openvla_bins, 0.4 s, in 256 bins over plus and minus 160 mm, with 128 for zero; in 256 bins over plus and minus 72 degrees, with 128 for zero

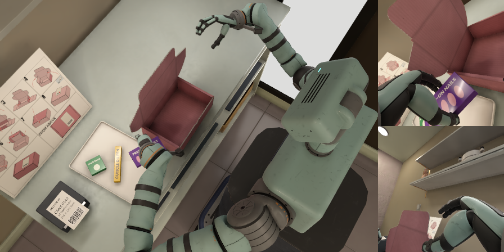R 60 -287 1293, -62 78 6, -66 -48 -57, 60, tips 13 3 105, 18 76 106, 4 76 105. L -135 79 1285, -3 40 92, 51 80 -33, 53, tips 13 -5 105, 18 -70 105, 3 -70 105. Base. Camera 2162, 2 -39 -92

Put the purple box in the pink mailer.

128 128 128 128 128 128 189 128 128 128 128 128 128 128 128 128 161 79 151 126 153 187 121 128 128 128 128 128 128 128 128 128 128 128 128
